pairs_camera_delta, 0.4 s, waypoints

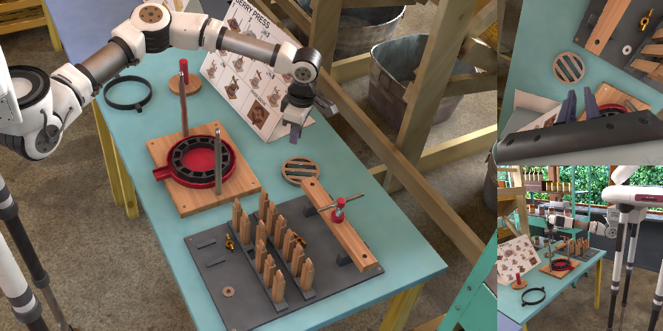R 121 -75 1422, -4 69 73, -40 65 -64, 16. Base. Camera 1135, 3 -69 -73

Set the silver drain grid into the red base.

position x=+22 y=+66 z=+99 rotation rx=+0.7 ry=-12.5 rz=-13.1
